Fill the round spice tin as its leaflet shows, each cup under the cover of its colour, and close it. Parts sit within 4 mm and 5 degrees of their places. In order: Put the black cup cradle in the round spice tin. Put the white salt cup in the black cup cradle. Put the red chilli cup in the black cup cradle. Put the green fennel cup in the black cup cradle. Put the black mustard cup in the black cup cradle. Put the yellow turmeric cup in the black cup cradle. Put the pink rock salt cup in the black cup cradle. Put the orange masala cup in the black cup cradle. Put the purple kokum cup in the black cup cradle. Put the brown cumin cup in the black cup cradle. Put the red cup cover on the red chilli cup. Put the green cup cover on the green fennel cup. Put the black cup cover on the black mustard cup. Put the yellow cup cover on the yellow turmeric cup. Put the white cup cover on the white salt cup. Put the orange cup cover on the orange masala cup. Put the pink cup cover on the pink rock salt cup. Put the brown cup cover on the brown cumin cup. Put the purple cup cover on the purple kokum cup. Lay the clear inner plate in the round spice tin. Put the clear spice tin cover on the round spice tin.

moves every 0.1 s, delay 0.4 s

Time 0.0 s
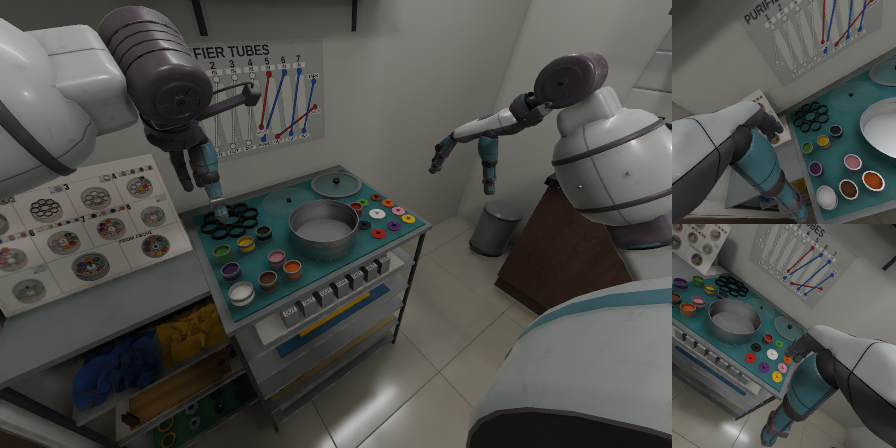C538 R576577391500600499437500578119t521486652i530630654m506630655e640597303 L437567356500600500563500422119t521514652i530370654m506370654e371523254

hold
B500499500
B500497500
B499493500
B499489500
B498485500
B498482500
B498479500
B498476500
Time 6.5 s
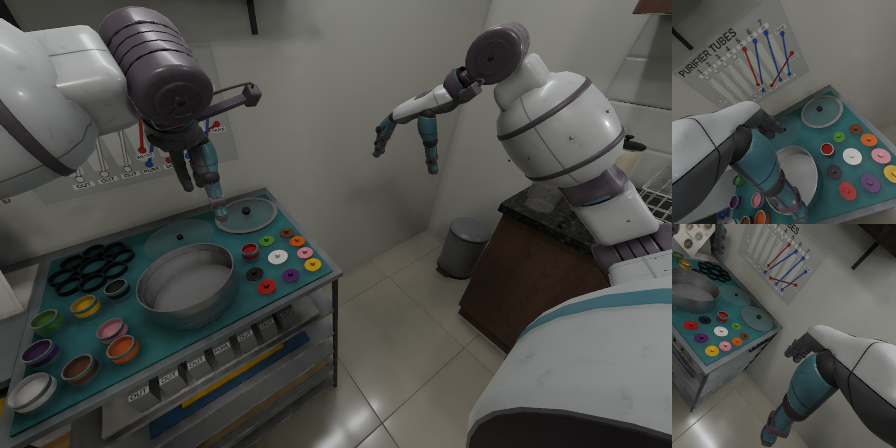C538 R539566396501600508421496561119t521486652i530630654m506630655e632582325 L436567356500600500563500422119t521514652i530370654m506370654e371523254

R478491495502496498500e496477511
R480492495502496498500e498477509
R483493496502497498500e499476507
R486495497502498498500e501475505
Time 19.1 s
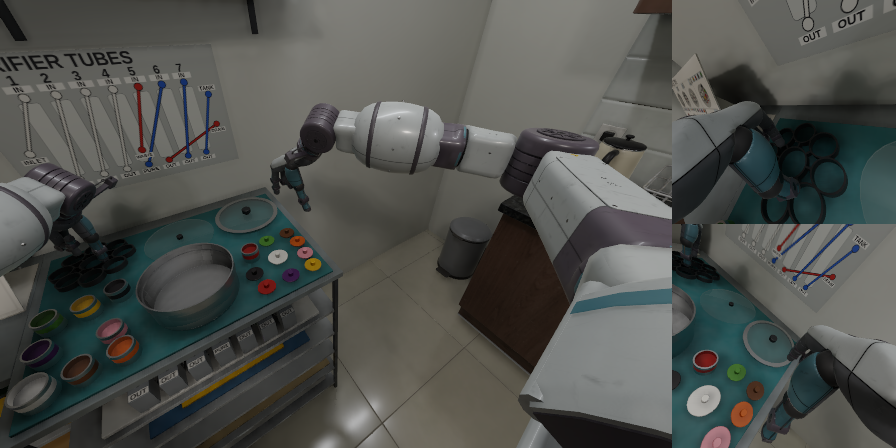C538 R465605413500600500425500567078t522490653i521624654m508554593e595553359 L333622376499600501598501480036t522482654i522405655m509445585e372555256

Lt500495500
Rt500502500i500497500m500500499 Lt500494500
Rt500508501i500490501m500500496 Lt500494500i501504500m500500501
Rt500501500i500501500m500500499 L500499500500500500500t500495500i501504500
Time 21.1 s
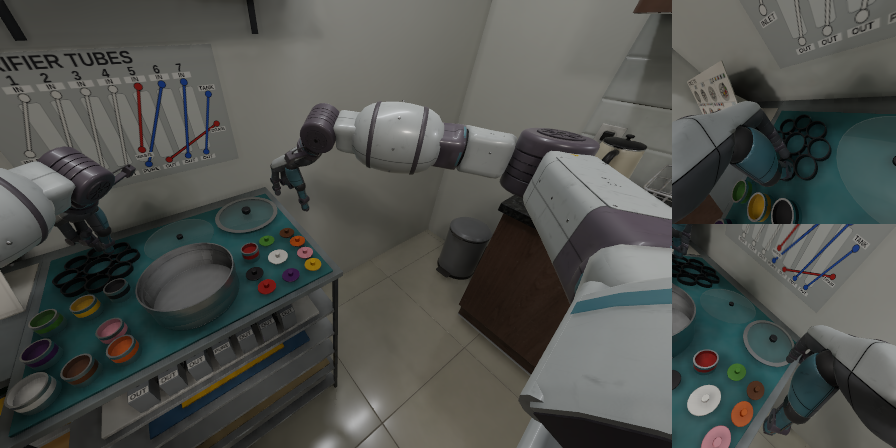C538 R465605413500600500425500567070t522497654i522619655m508554593e595553359 L350614371500600500598500480000t521457653i524430655m509446593e367549250

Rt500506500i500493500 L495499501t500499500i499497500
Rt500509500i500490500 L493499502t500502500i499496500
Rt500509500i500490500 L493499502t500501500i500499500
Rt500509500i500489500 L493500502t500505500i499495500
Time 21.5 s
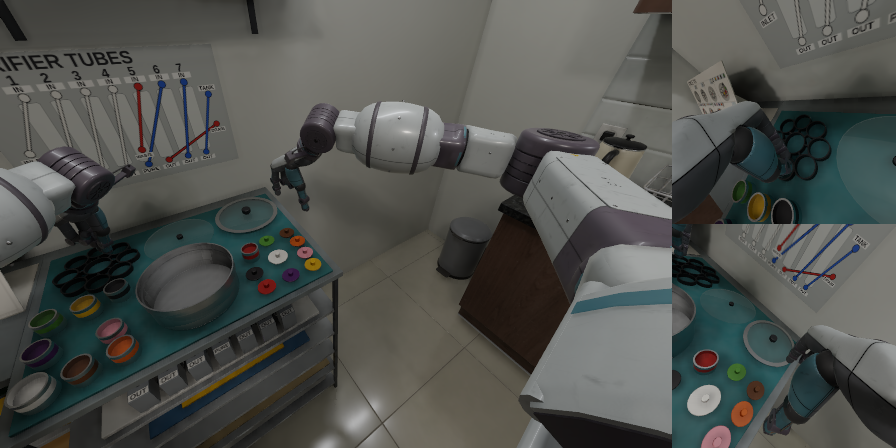C538 R465605413500600500425500567070t522497654i522619655m508554593e595553359 L350614371500600500598500480000t521453653i525433655m509446593e367549250

Rt500509500i500491500 L493500502t500501500i500499500
Rt500508500i500497500 L493501502t500504500i499497500
Rt500508500i500496500 L493501502t500501500i500499500
Rt500507500i500495500 L493501502t500504500i499496500
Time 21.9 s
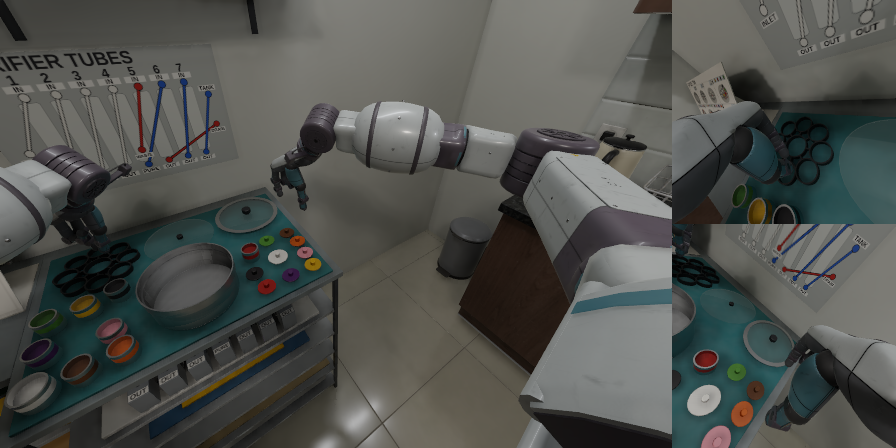C538 R465605413500600500425500567054t522507654i522607655m508554593e595553359 L347613372500600500598500480000t521455653i524428655m509446593e367549251

Rt500502500 L493500502t500501500i500499500
Rt500502500i500495500 L493501502t500504500i499497500
Rt500503500i500495500 L493501503t500501500i500499500
Ri500495500 L493502503t501504500i500496500
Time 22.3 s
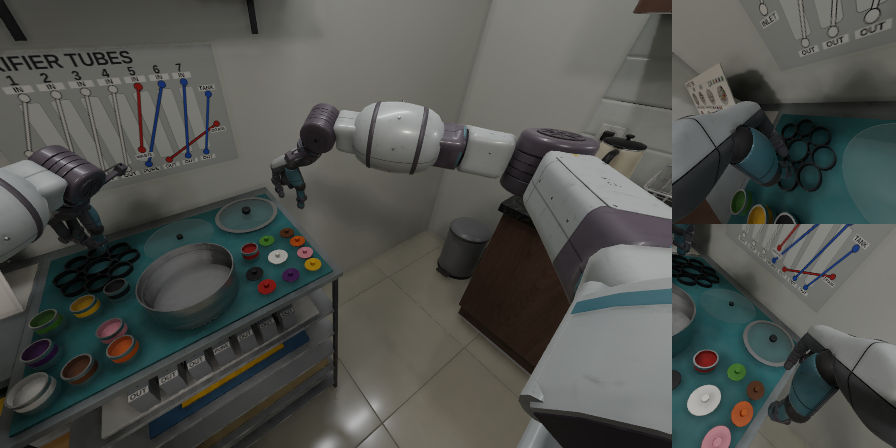C538 R465605413500600500425500567040t522517654i522600655m508554593e595553359 L344614373500600500598500480002t521458653i524426655m509446593e368549251

Rt499504500i500495500 L493501502t501500500i500499500
Rt499505500i500495500 L493502501t500503500i499496500
Rt500505500i501495500 L492501501500499500500t500501500i500499500
Rt500506500i500496500 L493502502t500504500i500496500
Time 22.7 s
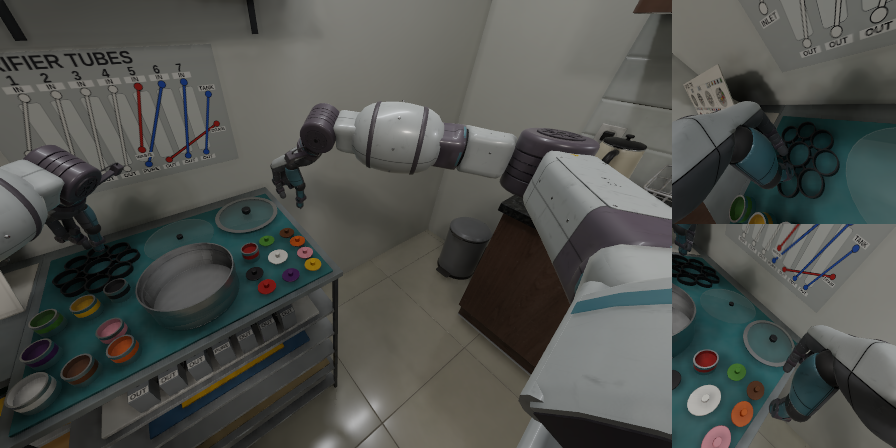C538 R465605413500600500425500567033t522520654i522593655m508554593e595553359 L341614374500600500598500480007t521461653i523423655m509446593e368550252

Rt500506500i500496500 L493502503t500501500i500499500
Rt500506500i500496500 L493503502t500504500i499497500
Rt500503499i500496499 L493503502t500501500i499500500
Rt500509498i501491498m500500498 L493503502t500504500i499496500
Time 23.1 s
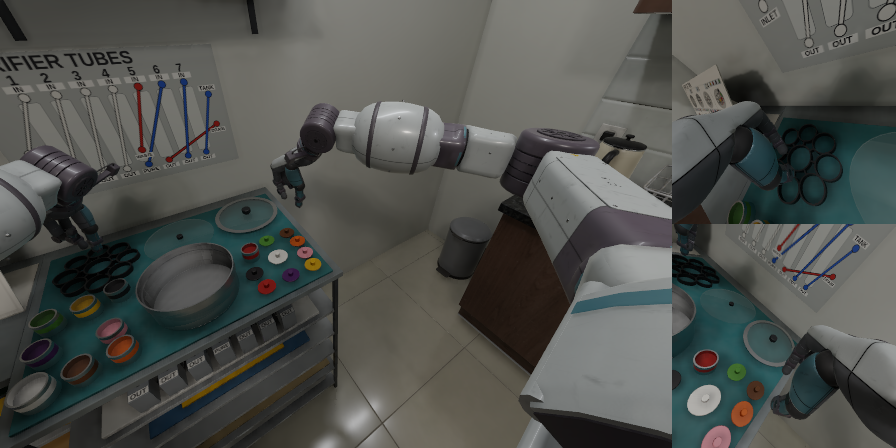C538 R465605413500600500425500567025t521526654i523588655m508554593e595553359 L338615374500600500598500481010t521464653i523420655m509446593e369550253

Rt500503500i500497500m500500501 L494503502t500500499i500499500
Rt500504500i500498501m500500501 L495504502t500503500i499496500
Rt500502501i500498501m500500501 L494504502t500501500i500499500e502499503
Rt500504500i501496500 L494505502t500504501i499496500
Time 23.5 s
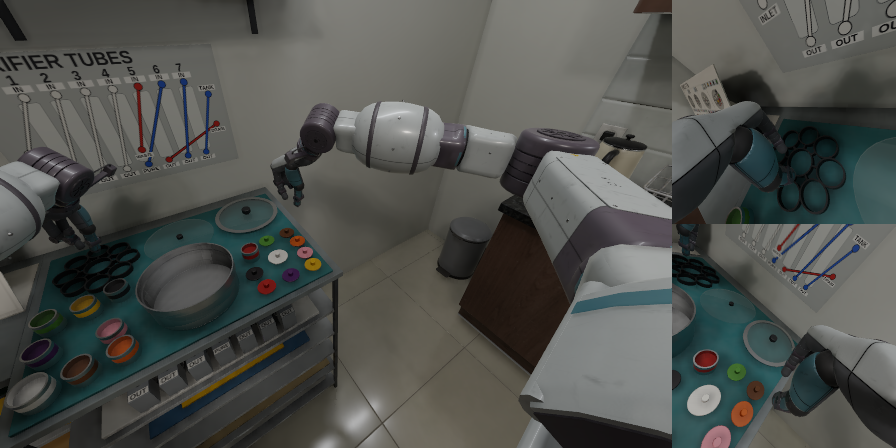C538 R465605413500600500425500567016t521532653i523583655m508554593e595553359 L335616375500600500598500481014t521466653i523418655m509446593e370551254

Rt500502499 L494504502t500501500i500500499
Rt500507498i501492498m500500498 L495506501t500504500i499497500
Rt499500500i499500500m499500500 L495506501t501500500i500501500
Rt500504499i500497499m500500499 L496506501t500503500i499496500
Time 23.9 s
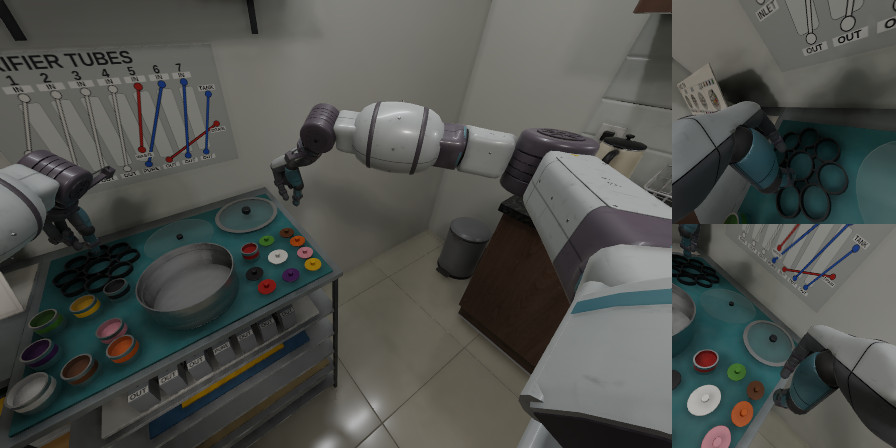C538 R465605413500600500425500567009t521537653i523579655m509554593e595553359 L333617376500600500598500481018t521469653i522415655m509446593e371552256

Rt501507498i501494498m500500496 L497507501t500501500i500499500
Rt501510497i501490497 L498507501t500504500i499496500
Rt501507498i501494498m500500496 L499508500t500501500i500499500
Rt499493503i499508503m500500504 L499508500t500504500i499496500
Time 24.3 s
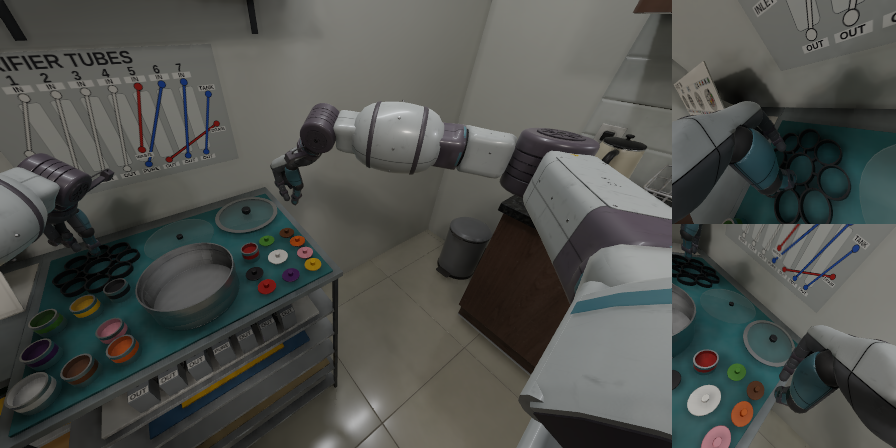C538 R465605413500600500425500567002t521541652i524573654m508554592e595553359 L331619377500600500598500481022t521471653i522413655m509446593e372552257

Rt499492503m500500503 L499508500t500501500i500499500
L499508500t500503500i499497500
Rm500500502 L500507500t500501500i500499500
L500507500t501504500i500496500
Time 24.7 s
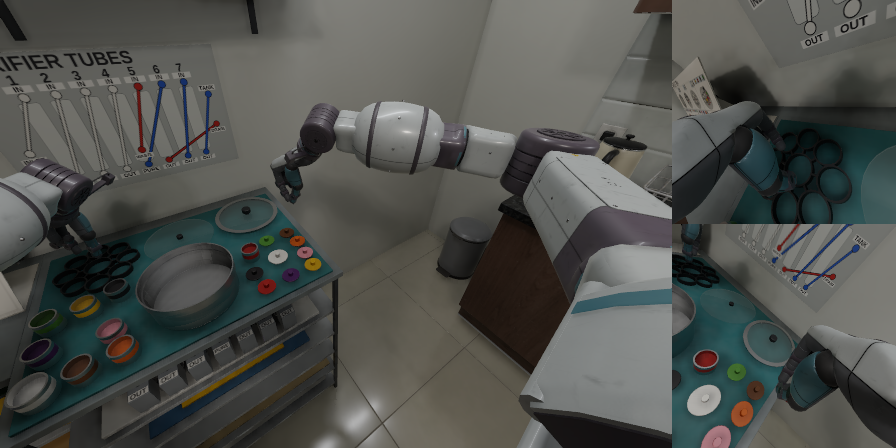C538 R465605413500600500425500567000t522548650i525567652m508554588e595553359 L330623377500600500598500481025t521474653i522410655m509446593e373554257

L500506501t501507500i500494500
Lt500509500i499491500
L500502500t500511500i500490500
Lt500511500i500489500
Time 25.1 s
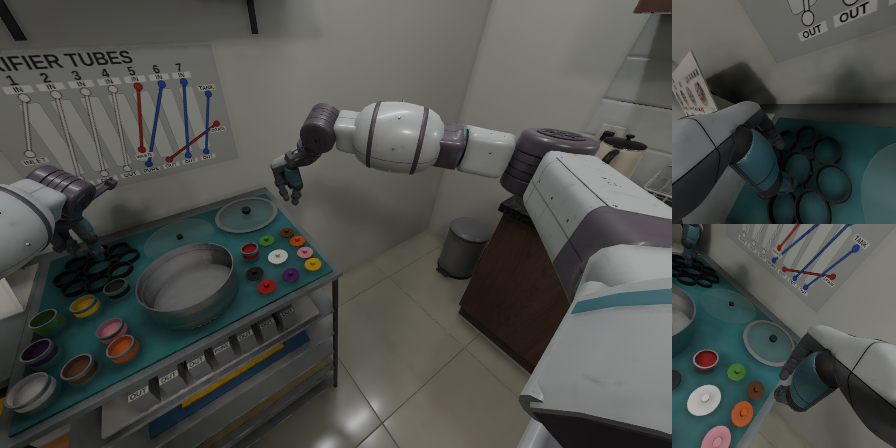C538 R465605413500600500425500567004t521541653i524575655m508554592e595553359 L330626377500600500598500481029t521476653i522408655m509446593e373556258

Lt500512500i500489500
Lt500511500i500489500
Lt500511500i500489500
Lt500509500i500492500
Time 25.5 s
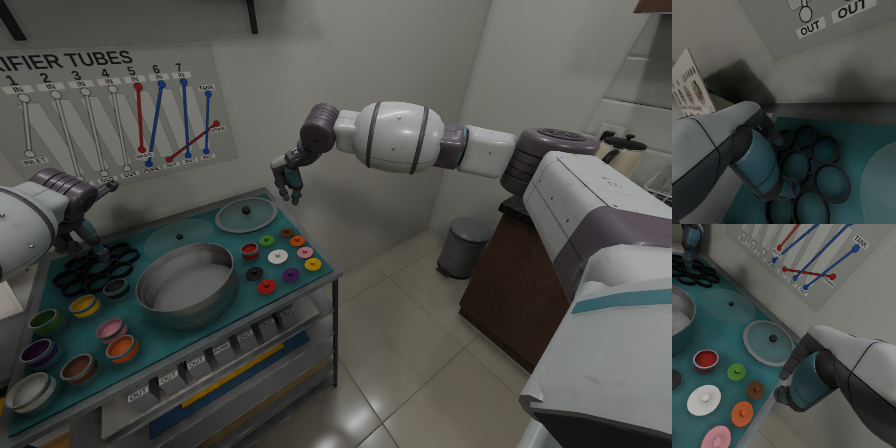C538 R465605413500600500425500567004t521541653i524576655m508554593e595553359 L330627377500600500598500481045t521487653i521397655m509446593e374557258

hold
L500502500
L501510500
L501520500e503507503
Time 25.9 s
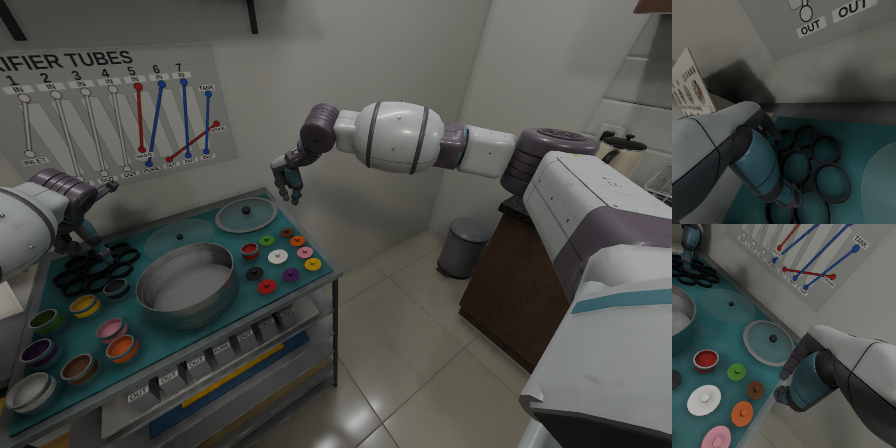C538 R465605413500600500425500567004t521541653i524576655m508554593e595553359 L330627377500600500598500481067t521501653i521382655m509446593e374557258

L501523500
L499518500
L500510500
L500504500
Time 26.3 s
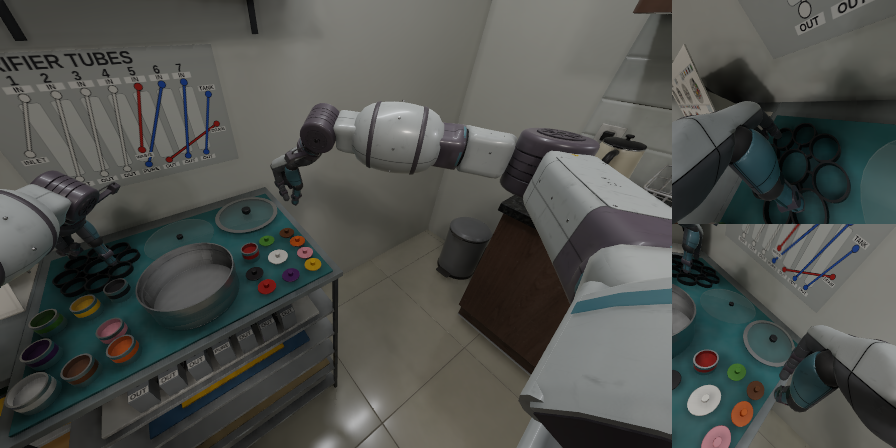C538 R465605413500600500425500567004t521541653i524576655m508554593e595553359 L330630377500600500598500481072t521505653i521380655m509446593e374558258

Li500499500
Lt500496501i500504501m500500499
Lt500489502i500510502m500500496
Lt500483502i501517502
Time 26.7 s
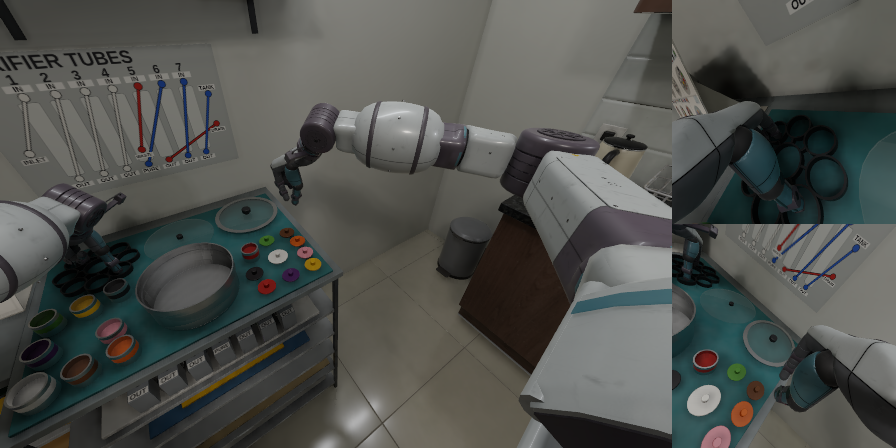C539 R465605413500600500425500567004t521541653i524576655m508554593e595553359 L330636377500600500598500481072t521505653i521380655m509446593e375561259

Lt500484501i501516501m500500496
L500500499i501512501m500500496
L501490499t501489500i501511501m500500496
L504477499t501489500i501512500m500500496
